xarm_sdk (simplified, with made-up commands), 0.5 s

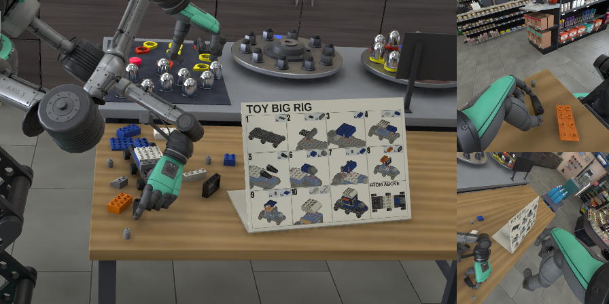R 500 -131 416, 0 0 -100, 96 29 0, 36, tips 15 12 112, 15 82 114, 6 43 74, -10 40 66, -21 39 59. L 398 -83 32, -44 5 -90, 14 99 -1, 27, tips 15 -18 124, 16 -74 125, 6 -45 63, -10 -42 56, -22 -42 51. Base. Camera 344 -1588 969, 14 88 -46, 99 -12 8
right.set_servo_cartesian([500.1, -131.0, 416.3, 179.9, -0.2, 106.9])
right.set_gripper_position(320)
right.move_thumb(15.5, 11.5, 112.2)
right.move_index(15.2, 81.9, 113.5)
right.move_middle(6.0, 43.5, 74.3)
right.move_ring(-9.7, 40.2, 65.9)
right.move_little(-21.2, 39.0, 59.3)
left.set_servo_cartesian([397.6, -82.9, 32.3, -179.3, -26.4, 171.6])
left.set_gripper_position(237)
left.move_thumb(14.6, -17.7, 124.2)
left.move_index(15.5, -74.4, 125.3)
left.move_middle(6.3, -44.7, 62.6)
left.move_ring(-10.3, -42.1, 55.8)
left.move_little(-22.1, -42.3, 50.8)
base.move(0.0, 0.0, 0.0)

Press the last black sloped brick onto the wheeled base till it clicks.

right.set_servo_cartesian([499.9, -130.6, 416.4, 179.9, -0.2, 106.9])
right.set_gripper_position(325)
right.move_thumb(15.4, 11.5, 112.2)
right.move_index(15.3, 82.5, 113.2)
right.move_middle(6.1, 43.5, 74.4)
right.move_ring(-9.8, 40.6, 65.7)
right.move_little(-20.8, 38.6, 58.8)
left.set_servo_cartesian([398.0, -82.3, 24.1, -179.5, -26.3, 171.9])
left.set_gripper_position(100)
left.move_thumb(17.6, -38.8, 119.2)
left.move_index(17.3, -53.9, 120.3)
left.move_middle(6.3, -44.7, 62.5)
left.move_ring(-10.3, -43.1, 55.8)
left.move_little(-21.8, -42.3, 50.7)
base.move(0.0, 0.1, 0.0)
